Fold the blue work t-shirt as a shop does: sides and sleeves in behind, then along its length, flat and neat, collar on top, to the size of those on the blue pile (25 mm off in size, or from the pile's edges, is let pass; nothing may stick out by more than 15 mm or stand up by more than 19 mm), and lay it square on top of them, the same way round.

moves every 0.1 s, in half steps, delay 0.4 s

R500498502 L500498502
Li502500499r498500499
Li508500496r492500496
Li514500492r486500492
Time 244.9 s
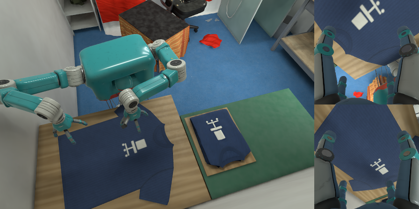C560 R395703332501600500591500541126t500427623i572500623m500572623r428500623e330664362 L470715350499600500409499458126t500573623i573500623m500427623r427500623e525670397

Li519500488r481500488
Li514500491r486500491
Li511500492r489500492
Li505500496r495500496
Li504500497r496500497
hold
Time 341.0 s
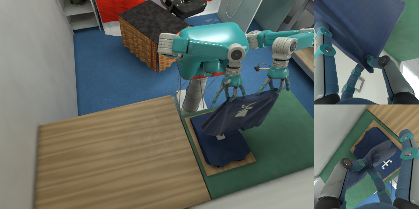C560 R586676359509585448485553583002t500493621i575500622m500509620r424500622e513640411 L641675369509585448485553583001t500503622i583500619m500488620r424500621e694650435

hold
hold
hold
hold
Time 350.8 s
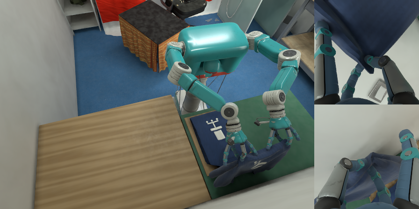C560 R592696295524553419484585550001t500493621i575500622m500508620r424500622e527667390 L645696311525553419484585551002t500503622i583500619m500488621r424500621e673671415

R492506527504500501500 L492506527504500501500
R492508527 L492508527504500501500
R492512526502500500500 L494512525
R493514523502500500500 L493514523502500500500
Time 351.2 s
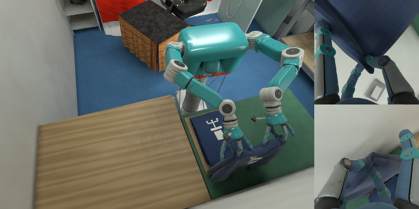C560 R590698301524555420484583553001t500493621i575500622m500508620r424500622e522665391 L643698317524555420484583553002t500503622i583500619m500488621r424500621e677669416

R493514521502500502500 L495516521502500500500
R493516521502500502500 L495516521
R495516523502500500500 L493516523502500502500
R493516523502500500500 L493516523
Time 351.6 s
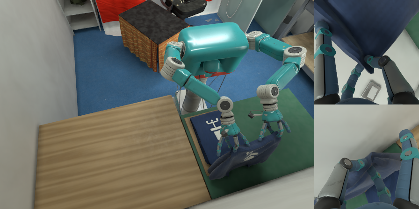C560 R588701306524557421483582554001t500493621i575500622m500508620r424500622e518662393 L642700323523558422483582555002t500503622i583500619m500488621r424500621e679668417

R493514521 L493516523502500500500
R493516521502500500500 L495516523502500500500
R493516521504502501500 L495514523502500502500
R493516523 L493514521502500502500
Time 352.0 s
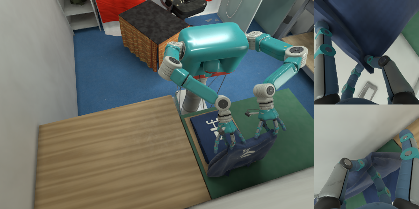C560 R587705311524558422483581556001t500493621i575500622m500508620r424500622e515662394 L640705327523559422483581556002t500503622i583500619m500488621r424500621e681668417

R495514523 L493516521502500500500
R493516521502500500500 L493516523502500500500
R493516521 L493516523502500500500
R493514523502500500500 L495514523502500500500
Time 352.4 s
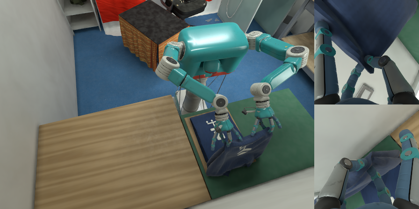C560 R586709315523560423483580557001t500493621i575500622m500508620r424500622e513662394 L639709332523560423482580557002t500503622i583500619m500488621r424500621e683668418

R493514523 L493514523502500502500
R493516523502500502500e494496503 L493514521502500502500
R493516521 L493516521
R495514521502500500500 L495516523502500500500
